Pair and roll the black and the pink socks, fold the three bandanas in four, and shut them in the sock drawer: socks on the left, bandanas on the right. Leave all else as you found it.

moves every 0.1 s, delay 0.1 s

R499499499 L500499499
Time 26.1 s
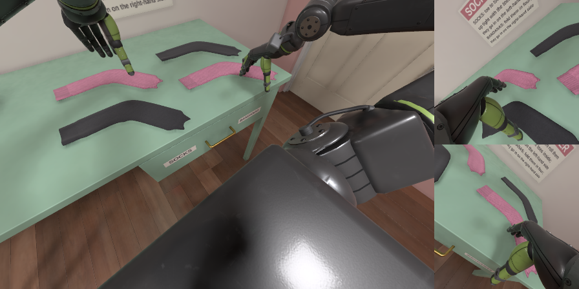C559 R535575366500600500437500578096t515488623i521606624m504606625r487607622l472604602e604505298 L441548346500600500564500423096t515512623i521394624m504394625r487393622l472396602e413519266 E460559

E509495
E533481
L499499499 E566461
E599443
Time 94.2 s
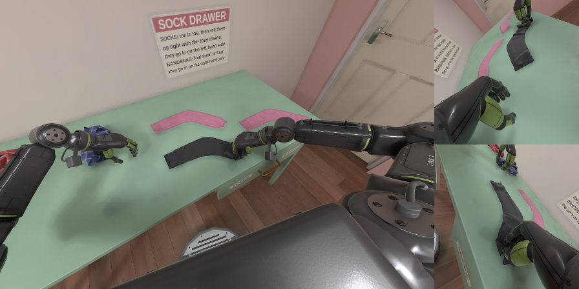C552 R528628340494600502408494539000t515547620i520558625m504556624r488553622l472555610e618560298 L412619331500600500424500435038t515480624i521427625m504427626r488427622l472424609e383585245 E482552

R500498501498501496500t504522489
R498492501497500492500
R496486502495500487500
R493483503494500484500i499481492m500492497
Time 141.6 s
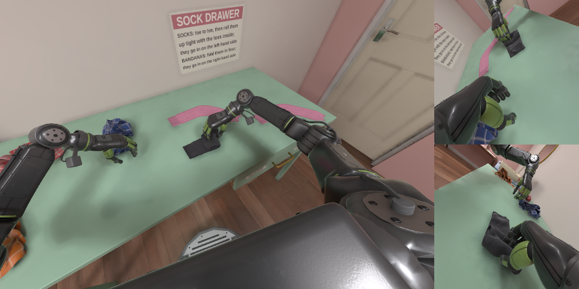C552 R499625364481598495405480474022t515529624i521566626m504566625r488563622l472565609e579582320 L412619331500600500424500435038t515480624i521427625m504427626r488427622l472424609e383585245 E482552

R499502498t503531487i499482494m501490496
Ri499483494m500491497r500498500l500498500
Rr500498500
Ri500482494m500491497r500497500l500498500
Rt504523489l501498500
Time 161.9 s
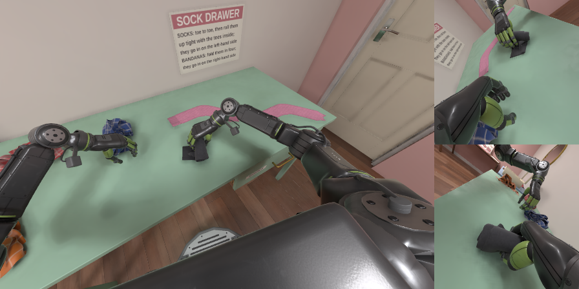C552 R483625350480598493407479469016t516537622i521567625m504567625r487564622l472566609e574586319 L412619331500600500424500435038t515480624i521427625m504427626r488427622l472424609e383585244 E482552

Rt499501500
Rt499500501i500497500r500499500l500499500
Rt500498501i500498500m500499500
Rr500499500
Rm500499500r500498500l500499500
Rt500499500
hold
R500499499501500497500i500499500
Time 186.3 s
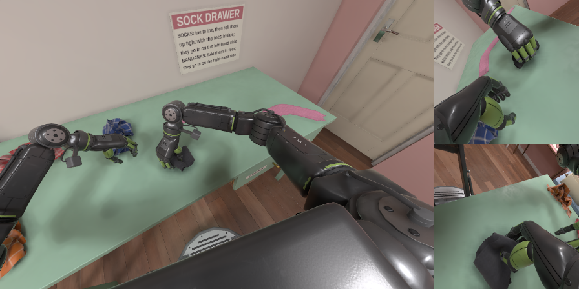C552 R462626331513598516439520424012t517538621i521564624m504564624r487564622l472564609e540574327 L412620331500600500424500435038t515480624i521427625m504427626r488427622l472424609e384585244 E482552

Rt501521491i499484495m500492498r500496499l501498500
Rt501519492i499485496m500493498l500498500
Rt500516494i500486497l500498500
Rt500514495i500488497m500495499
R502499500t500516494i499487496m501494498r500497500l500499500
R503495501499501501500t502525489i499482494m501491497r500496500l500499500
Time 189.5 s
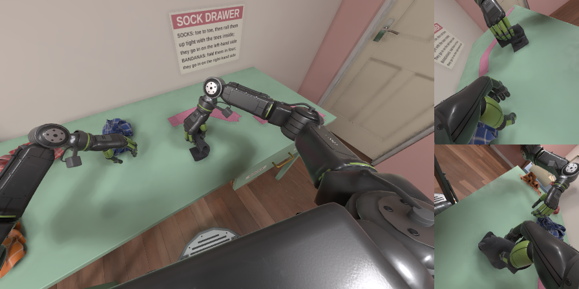C552 R484613349506600504415507447012t516535624i521562626m504561626r487558623l472557609e564571328 L412619331500600500424500435038t515480624i521427625m504427626r488427622l472424609e383585244 E482552

R503512500508502488500i499490497e489492504
R502512500508502488500t501514495
R501509499506502490500r500497499
R501506499504501493500
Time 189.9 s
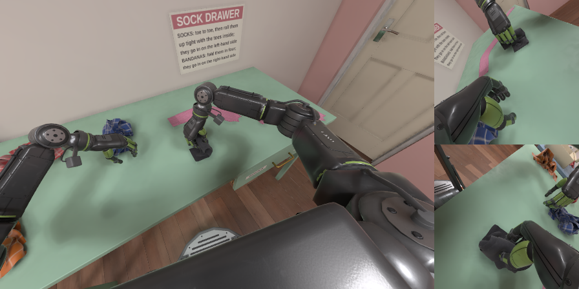C552 R486620350526595516417530452012t516534624i521561626m504561625r487557622l472557609e561569330 L412620331500600500424500435038t515480624i521427625m504427626r488427622l472424609e383585244 E482552

hold
R502500499t501516495
Ri500490497
hold
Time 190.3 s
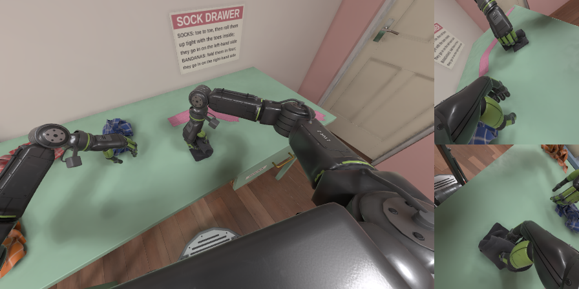C552 R486621350532593519419537454012t516533624i521561626m504560625r487556622l472557609e559568330 L412620331500600500424500435038t515480624i521427625m504427626r488427622l472424609e384585244 E482552

hold
hold
Rt501516495i499491497
R502500499t501515495
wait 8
R501500500
hold
hold
R501499499
hold
hold
hold
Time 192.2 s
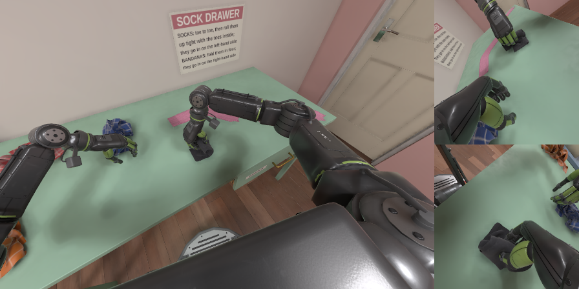C552 R486621350532593519419537454012t516533624i521560626m504560625r487556622l472557609e559569330 L412620331500600500424500435038t515480624i521427625m504427626r488427622l472424609e383585244 E482552

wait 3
R500500499501500498500
R499500498503500495500
R497500497505500491500
R496500496507500489500
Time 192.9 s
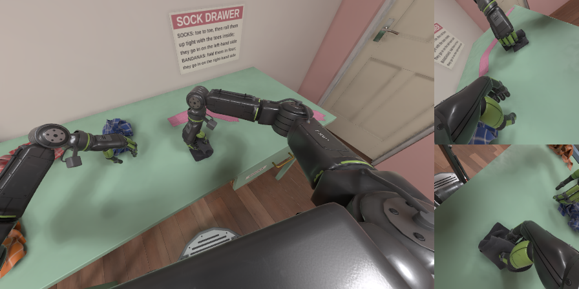C552 R486622350537590521421543455012t516533624i521560626m504560625r487556622l472557609e557568330 L412620331500600500424500435038t515480624i521427625m504427626r488427622l472424609e383585244 E482552

R495500496508500488500
R495500496507500487500
R495500496507500487500
R496501496507500488500
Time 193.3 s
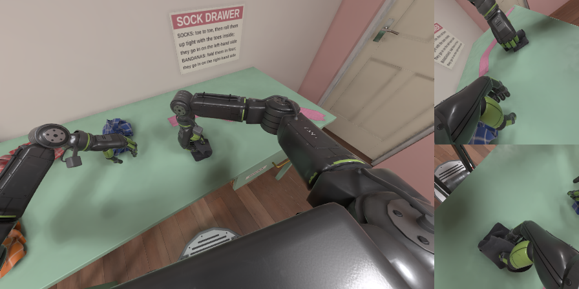C552 R484622349553579530431561461012t516533624i521560625m504560625r487556622l472557609e547565331 L412620331500600500424500435038t515480624i521427625m504427626r488427622l472424609e384585244 E482552

R497500497506500491500
R498499498504500494500
R500499498502500497500
hold
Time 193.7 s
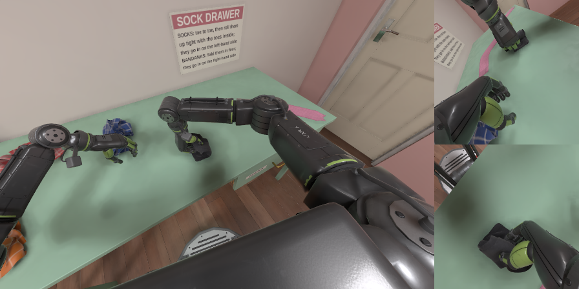C552 R483622348563570535440572466012t516533624i521560625m504560625r487556622l472557609e539564330 L412620331500600500424500435038t515480624i521427625m504427626r488427622l472424609e384585244 E482552

hold
hold
R501499500499500502500t500513496i500493498m500497499
R501499499497500506500t500512496m500498499
R501499499494500510500t500509498i500495499m500499500r501500500l500502500
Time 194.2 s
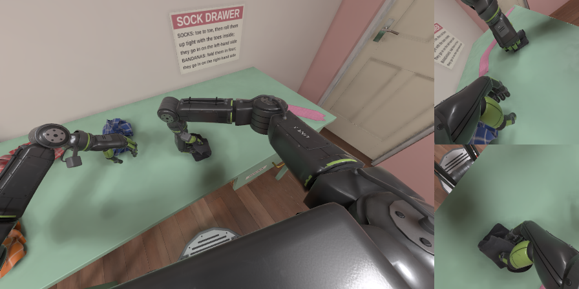C552 R483622348562570535439571465012t516533624i521560625m504560625r487556622l472557609e539564330 L412620331500600500424500435038t515480624i521427625m504427626r488427622l472424609e384585244 E482552

R501498499492500513500t499502499i500500499m500502500r500505500l500507500
R501498499492500514500t499498500i500503500m500504501r500508500
R502498499492500515500t499496500i500505500m500505500r500508499l500509500
R501498499491500515500t499496500i500505500m501505500r500508499l501507500
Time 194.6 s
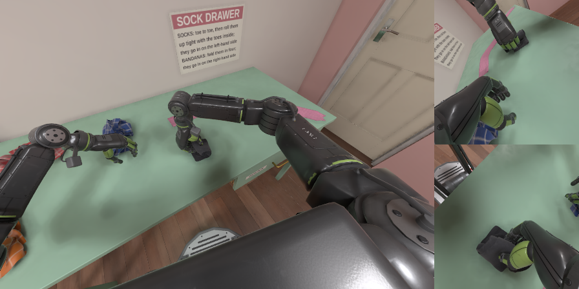C552 R482622348548583527428555459017t516531625i521562626m504562625r487561622l472562609e547566330 L412620331500600500424500435038t515480624i521427625m504427626r488427622l472424609e384585244 E482552

R501498500492500514500t499495499i500505499m501505499l501507500e518506499
R500499500494500511500t499495499i500506499m500504500r500505500l500505500
R500499499496500508500t500494499i500504500m500504500r500504500l500505500
R499499498496500506500t500494499i500503500m500504500r500504500l500504500
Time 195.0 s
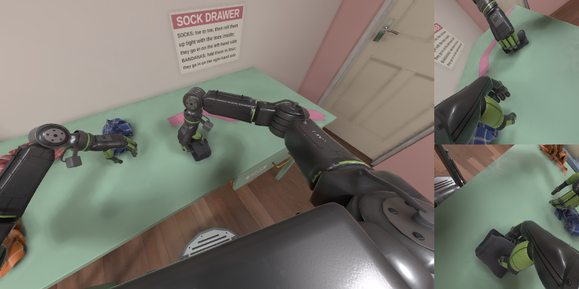C552 R481622347530594518419535453030t515524624i521569625m504569625r487569621l473570609e555569330 L412620331500600500424500435038t515480624i521427625m504427626r488427622l472424609e383585244 E482552

R499499498497500505500t500492500i500504501m500505500r500505500l500506500
R499499498497500505500
R499499498497500506500t500492500i500505500m500505500r500506500l500506500
R500499499497500506500r500504500
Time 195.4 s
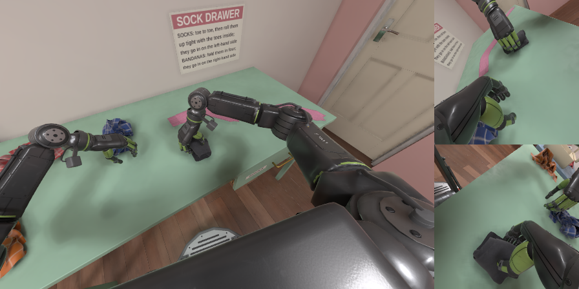C552 R480622347522597513416525452043t515516624i521574626m504574625r487574621l472576609e558571329 L412619331500600500424500435038t515480624i521427625m504427626r488427622l472424609e383585244 E482552

R500499498496500506500t501493500i500505500m500506500r500506500l500505500
R500498499496500506500i500504500m500504500
R500497499497500505500t501496500i500505500m500504500r500504500l500504500
R500491499i500503500
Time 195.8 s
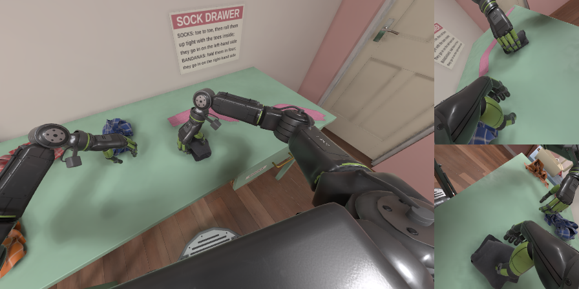C552 R479622346513599507414515451056t515509624i521579626m504580625r487580621l472582609e560574328 L412619331500600500424500435038t515480624i521427625m504427626r488427622l472424609e383585244 E482552

R500485498t500498500i500503500m500503500r500503500l500503500
R500481498t500500501
R501481499i500503500m500503500r500503500l500503500
R501481500t500502501
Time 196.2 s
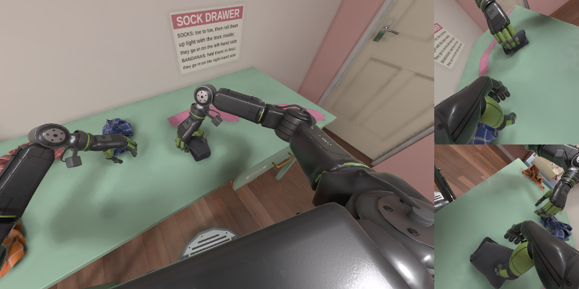C552 R478616346511599506414513450061t515507624i521583626m504583625r487584621l472586609e560572328 L412619331500600500424500435038t515480624i521427625m504427626r488427622l472424609e383585244 E482552

R501482500t500501500i500502500m500502500
R501485499
R501491498
R501495499
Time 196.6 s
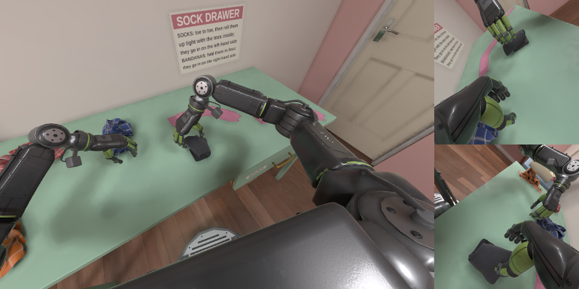C552 R478609346511599506414513451062t515508624i521585626m504585625r487585621l472588609e560569329 L412619331500600500424500435038t515480624i521427625m504427626r488427622l472424609e383585244 E482552

hold
hold
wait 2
L499499497 B501499499
L497499495 B501498498
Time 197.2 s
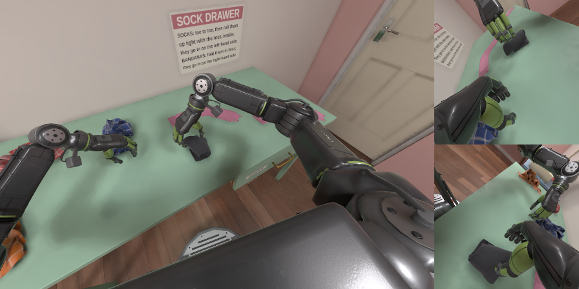C552 R478608346511599506414513451062t515508624i521585626m504585625r487585621l472588609e560569330 L412619331500600500424500435038t515480624i521427625m504427626r488427622l472424609e383585244 E482552

L496499494500499500500 B502496497
L495498493 B503494497
L493498492500499500500 B504493496
L491499490 B504492495
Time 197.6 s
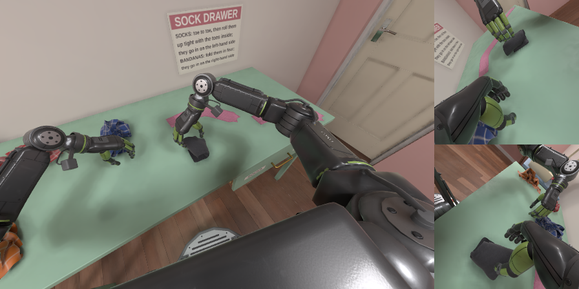C552 R478608346511599506414513451062t515508624i521585626m504585625r487585621l472588609e560569330 L410619329500600500425501434038t515480624i521427625m504427626r488427622l472424609e383585242 E482552

L490499488500499500500 B505491494
L489499486500498500500 B505490493
L487499485 B505489492
L486499484500499500500 B506488492
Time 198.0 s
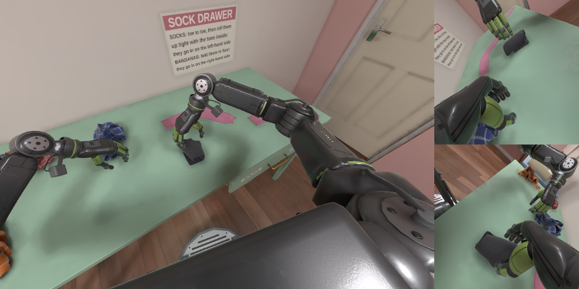C552 R478608346511599506414513451062t515508624i521585626m504585625r487585621l472588609e560569330 L405619324501600501426501432038t515480624i521427625m504427626r488427622l472424609e380584236 E482552

L486498483500498500500 B507488492
L486499483 B507487491
L484499482500498501500 B507486491
L485499481 B507486491
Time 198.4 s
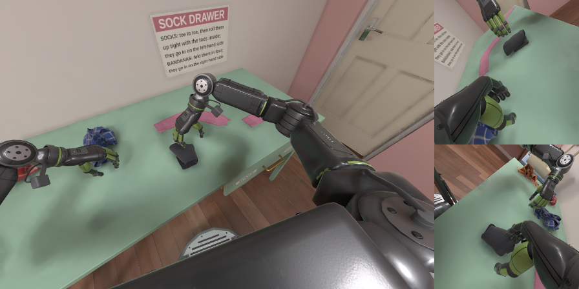C552 R478608346511599506414513451062t515508624i521585626m504585625r487585621l472588609e560569330 L398620317501600500428501431038t515480624i521427625m504427626r488427622l472424609e377581228 E482552

R502499499500500501500 L485498480500498500500 B508486490
L484499480 B508485490
R501499500 L484499480500498500500 B508485490
L484499480499498500500 B507485490
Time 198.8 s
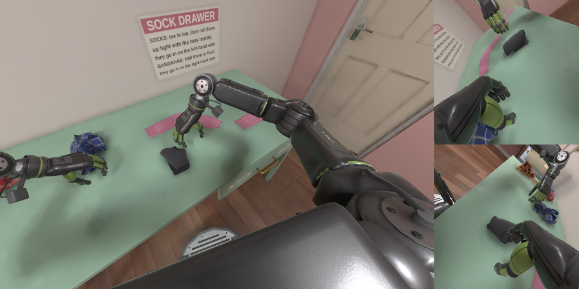C552 R478608346510599506414512451062t515508624i521585626m504585625r487585621l472588609e561569330 L391619309500600501430501429038t515480624i521427625m504427626r488427622l472424609e375576219 E482552

L485498480499498500500 B507486490
L486499481500498500500 B507486491
L486499481 B507487491
L487499482500498500500 B507487492
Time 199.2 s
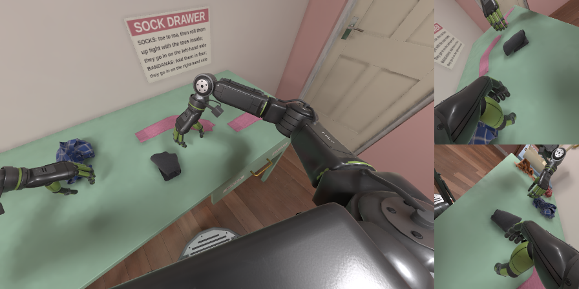C552 R478608346510599506414512451062t515508624i521585626m504585625r487585621l472588609e561569330 L384619301500600500432500427038t515480624i521427625m504427626r488427622l472424609e374570211 E482552

L488499483 B506488492
L489499484500499500500 B506489493
L490498485500499500500 B505490493
L491499487500498500500 B505491494
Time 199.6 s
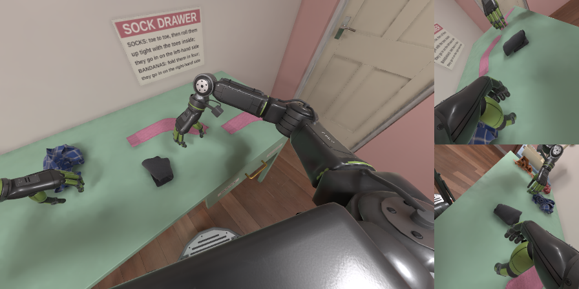C552 R478608346510599506414512451062t515508624i521585626m504585625r487585621l472588609e561569330 L378620294501600501433501425038t515480624i521427625m504427626r488427622l472424609e373561205 E482552

L493499488 B504492495
L494499490 B503493496
L496498492 B503495496
L497498493500499501500 B502496497
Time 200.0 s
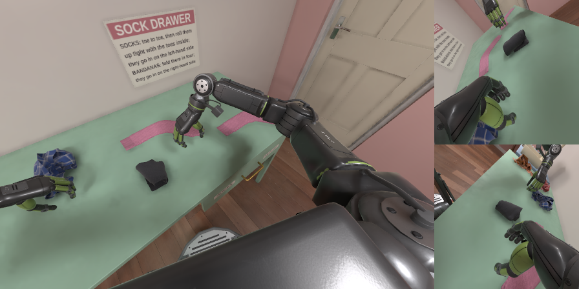C552 R478608346510599506414512451062t515508624i521585626m504585625r487585621l472588609e560569330 L374620288501600500435501424038t515480624i521427625m504427626r488427622l472424609e372552201 E482552

L498499495 B501497498
L500499497500500500500
hold
hold
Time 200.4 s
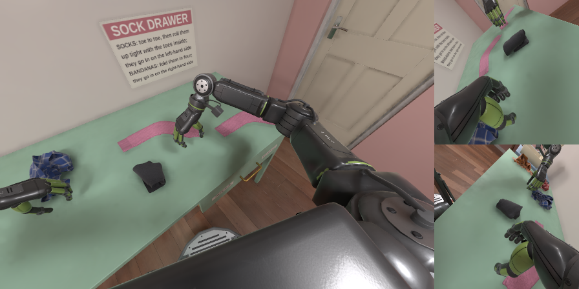C552 R478608346510599506414512451062t515508624i521585626m504585625r487585621l472588609e560569330 L372619286500600500435500424038t515480624i521427625m504427626r488427622l472424609e372548201 E482552

hold
hold
hold
E510498
E532493
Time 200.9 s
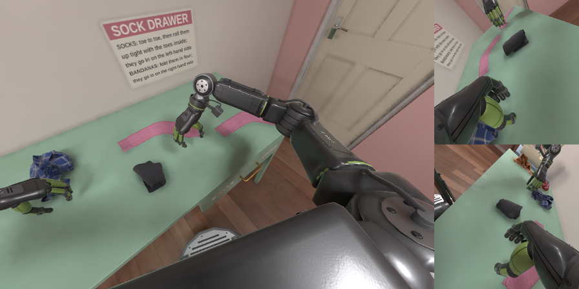C552 R478608346510599506414512451062t515508624i521585626m504585625r487585621l472588609e561569330 L373620286500600500435500424038t515480624i521427625m504427626r488427622l472424609e372548201 E482552

E557487
E569484
E558487
hold
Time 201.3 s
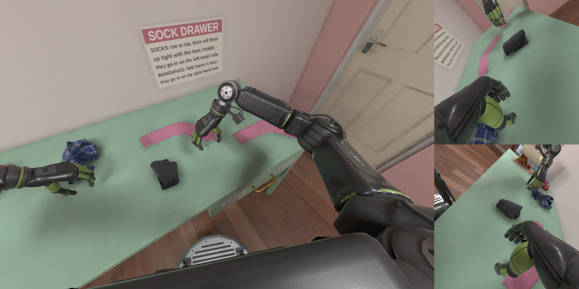C550 R500609348511599504406512468062t515508624i521585626m504585625r487585621l472588609e578570316 L385620309500600500422500437038t515480624i521427625m504427626r488427622l472424609e368549226 E493550

hold
hold
hold
hold
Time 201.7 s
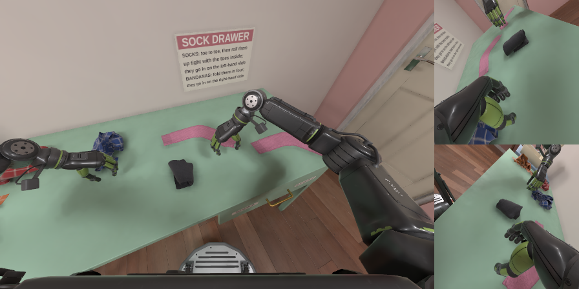C548 R514609347512599503403512479062t515508624i521585626m504585625r487585621l472588609e587570306 L395621322500600500415500447038t515480624i521427625m504427626r488427622l472424609e368549241 E500548

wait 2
R502499502500503501500t500504500i500499500m500499500r500499500l500499500 L503495501t500499500i500501500m500501499
R502499506500506501500t500509500i500496500m500498500r500496500l500496500 L506490504i500499500m500501500r500501500l500501500
R504499511500510502500t500505500i500498500m500499500l500496500 L509482508500501500500t500495500i500502500m500502500
R505498515500514503500t500514499i500492500m500495500r500494500l500494500 L512477512500502500500t500498500r500502500l500502500
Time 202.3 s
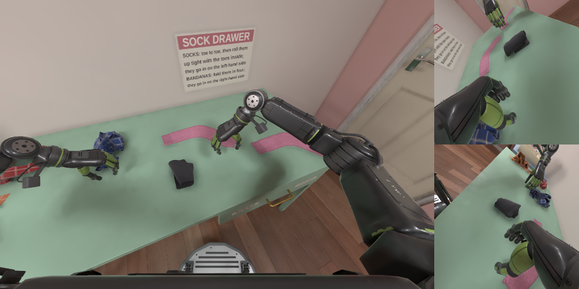C548 R515609348511599502402511482060t515510624i521585626m504585625r487585621l472587609e588570306 L396620323500600500415500447037t515479624i521427625m504427625r488427622l472425609e368551241 E500548

R506499518500516503500t500502500i500495500m500495500 L514476513t500493499i499503500
R505500518500516503500t500503500i500495500m500495500r500495500l500496500 L514477514500501501500t500500501i500502500m500502500l500502500
R505501516500516503500i500497500m500495500r500496500l500496500 L515480516500502501500t500496500i500501500
R504501515500515502500t500501500i500496500m500495500r500496500 L518484519500502500500t500503500m500501500
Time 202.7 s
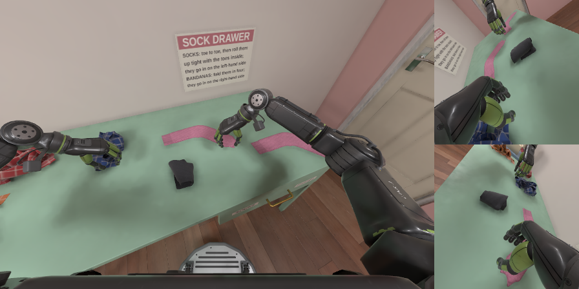C548 R516609356507600500400507506045t515519624i521578626m504579625r487578621l472580609e589571305 L402610329500600500414500449030t515474624i521430625m504429625r488429622l472427609e370563246 E500548

R503501513501511502500t500503500m500499500 L522490525t500502500
R502502512501508502500t500511498i500494499m500498499r500498500l500498500 L525496531501501499500
R503503511501508502500t500503500i500497500m500499500 L526501533501502499500
R502503510501508502500t500507499i500495499m500496500r500498500l500498500 L526503533
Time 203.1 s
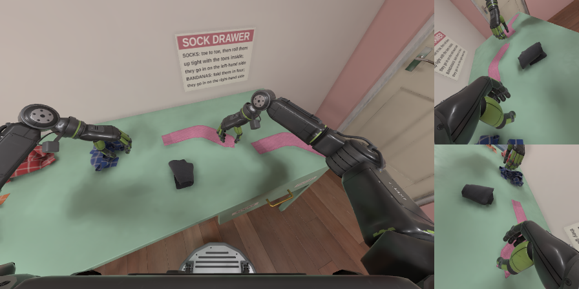C548 R517611362504600499403504524038t515522624i521573625m504576625r487574621l472577609e589572305 L411606341501600500413501451031t515476624i521430625m504430625r488429622l472427609e376574260 E500548

R502504509501507502500t500498500i500501500m500501500 L527503533501502500500
R501504509501507502500t500497500i500501500m500497500l500498500 L527503533
R502504509501507502500t500496501r500499500 L526503533501501499500
R502503509501507502500t500498501i500499500m500496500r500499500l500498500 L526503533501501499500
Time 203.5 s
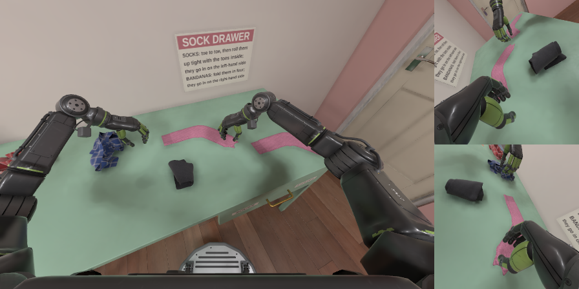C548 R518612366501600499406501534032t515526623i521570625m504574625r487573621l472575609e589573304 L421607354501600500411501454032t515477624i521430625m504430625r488429622l472427609e387579276 E500548

R501504510501507502500t500504500i500498500m500501500r500499500 L526503533501502500500
R501505510501508502500t500499500i500501500m500501500r500499500 L526505533501502500500
R501508509501507502500t500505499i500498500m500499500r500499500 L524511530
R500512508501505501500t500499500i500500501 L520519526501501499500
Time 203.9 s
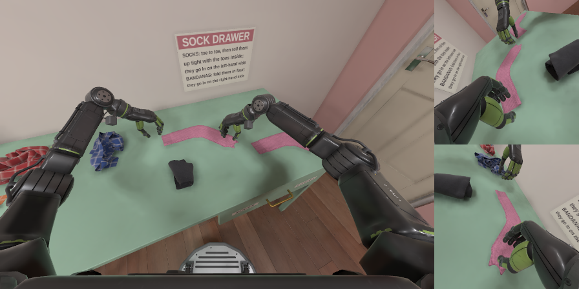C548 R518615371498600501411498545032t515525624i521570625m504572625r487571621l472573609e588575304 L433610370503600500410502456032t515477624i521430625m504430625r488429622l472427609e399579291 E500548

R498518506501503500500t500504500i500498500m500499500e492505502 L514528519502502500500
R496522504500502500500t500498500i500501500m500499500e492506500 L508534512
R498519501t500498500i500500499 L503530505
R500514499i500501500 L501520501500500500500
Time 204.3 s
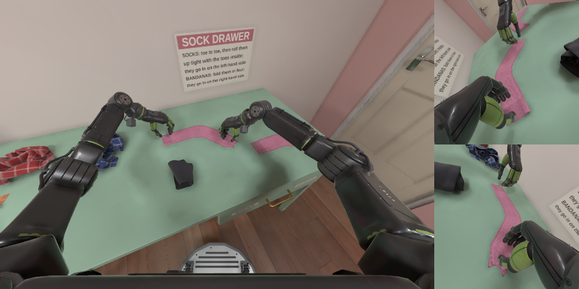C548 R517623375497600501414497550029t515526624i521569625m504571625r487571621l472573609e585577304 L439622380503600501409503458032t515477624i521430625m504430625r488429622l472427609e409580298 E500548

R500507499501500500500 L501508499
L501501498
R501499499
hold
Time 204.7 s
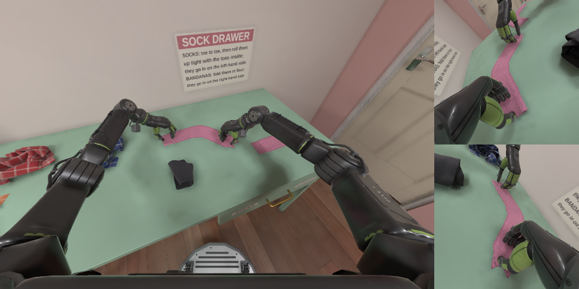C548 R516627375497600502414496550032t515523624i521571625m504570625r487571621l472573609e584579303 L440628380503600501409503458032t515477624i521430625m504430625r488429622l472427609e411582298 E500548

hold
R501500499 L500500499
R500501499 L500501499
R500501499 L501501498
R500501499 L501502498
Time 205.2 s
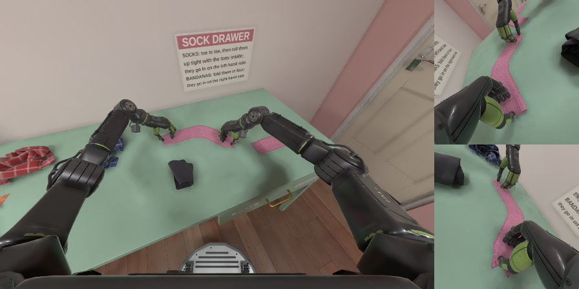C548 R517628375497600502414496551032t515523624i521571625m504570625r487571621l472573609e584579303 L439628380503600501409503458032t515477624i521430625m504430625r488429622l472427609e411582298 E500548

R501502498t500502500i500498500r500494500l500494500 L501502499
R501502498t500507499i500496499m500499500 L501502499
R501503499t501509499i500495499m500498500
Rt501507499 L501502499
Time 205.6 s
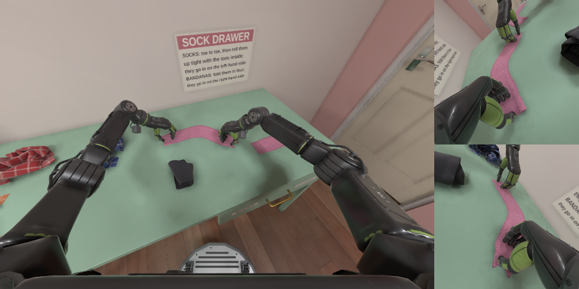C548 R517628375497600502414496550030t515525624i521569625m504570625r487567621l472569610e584580303 L440629380503600501409503458032t515477624i521430625m504430625r488429622l472427609e412582298 E500548

Rt500502500i500499500r500499500l501498500
Rm500499500r500498500
R500502499t500498500l500498500 Lt500499500
Rt500497501
Rr500499500
Rt500497501
Ri500501501l500499500
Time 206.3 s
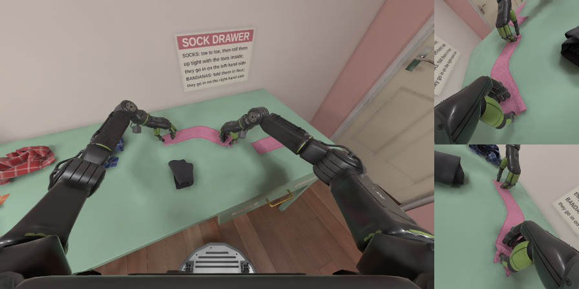C548 R516628376497600502414496550023t515530623i521566625m504567625r487562621l472564609e584580304 L440629381503600501409503458032t515477624i521430625m504430625r488429622l472427609e412582299 E500548

hold
hold
Rr500499500
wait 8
Lt500499500
hold
Rt500497501 Lt500497499m500501500r500506500l500505500
R500503499r500502500l500502500 L502502499t501487497i500505499m500503499
Rt500499501i500499500r500501500l501500500 L503502500t502477493i499511497m500506498
R500503499t500509498i500494498m500498499 Lt503469489i499516496m500509497
R499503499t502520494i500488497m500495499r500499500l500498500 L502501500i499513497m500508498r500502500l500502500
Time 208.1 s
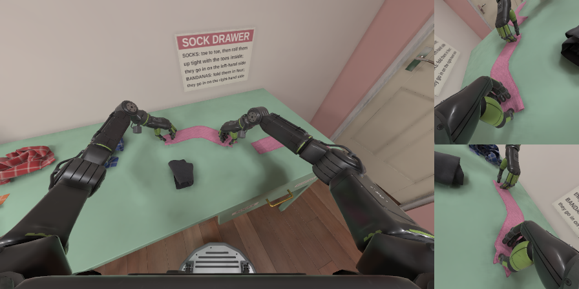C548 R516628376497600502414496550024t515529624i521567625m504567625r487562621l472565610e583580304 L440629381503600501409503458023t515470623i521432625m504432625r488434622l472432609e412582299 E500548

R499503499t503530488i499484494m500492497 L502501500i500510497m500507498r500503500l500504500
R499502500t503524489i499486495m500492498r500498500l500498500 L502500499t501487495i500511497m500506499r500504500l500505500
R499501500t502517492i499489496m500494499r500497500l500498500 L502501499t502487494i500512496r500504500l501504500
R499501500i500488496l500498500 L502502500t502486494i500513496m500505499r500504500l501503500
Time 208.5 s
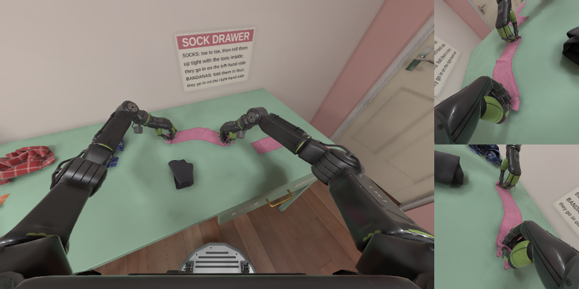C548 R515629376497600502414496550000t516545619i520558623m504561622r487562621l472563610e583580304 L441630381503600501409503458000t517453618i521439623m504440623r488437622l472436609e413582299 E500548

R499502500t502517492i500487496m500496499r500497500l500498500 L503502500t502485493i499514496m500506499r500504500l500503500
R499502500t503518491i500485495m500495498r500497500l500497500 L503502499500500500500l500503500
R499502500m500495499 L503502499t501484492i499515495m501506498r500502500l500503500
R499503500t502519491m500495499r500498500l500497500 Lt502482491i500516494m501507497r500502500l500503500
